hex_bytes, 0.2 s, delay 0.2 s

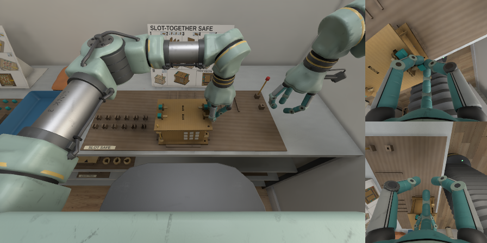R 333 364 325, 0 100 0, -50 0 -86, 27, tips 0 -22 146, 18 11 146, -19 11 146. L 119 419 327, 4 100 -2, 100 -4 1, 7, tips 0 4 144, 14 -6 146, -14 -6 146. Base. Head 0 54. Camera 561, 0 82 58, 100 0 0

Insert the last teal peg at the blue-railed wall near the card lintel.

800800800800800800CDF8008008008008008008008008008027BF7F982E800801FFF800800800800800800800800800800800800800800
